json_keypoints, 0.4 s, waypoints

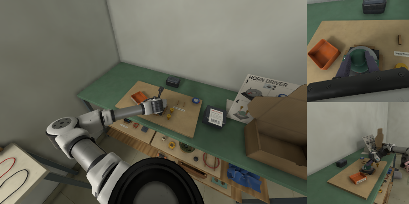R 767 2 871, 75 -2 -66, -4 -100 -1, 37. Base. Camera 249 4 1433, 67 3 -74, 5 -100 0
{"arm": {"points": [676.3, 4.5, 949.9, 767.7, 30.3, 871.2, 765.6, -26.8, 870.7]}, "base": [0.0, 0.0, 0.000]}

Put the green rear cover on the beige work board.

{"arm": {"points": [676.2, 4.0, 988.8, 767.5, 26.3, 909.9, 765.2, -25.3, 909.5]}}
